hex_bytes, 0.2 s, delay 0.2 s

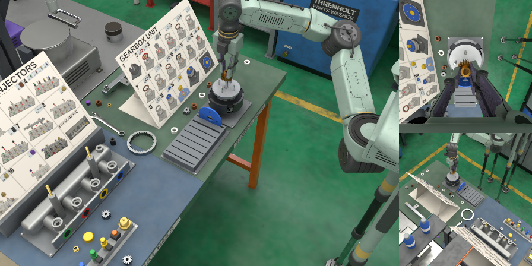R 82 949 1080, 1 100 0, 84 0 -55, 20. Base. Camera 1143, -1 77 64, 100 1 0

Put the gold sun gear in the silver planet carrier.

7FC7FE80A800800800FFF800800800
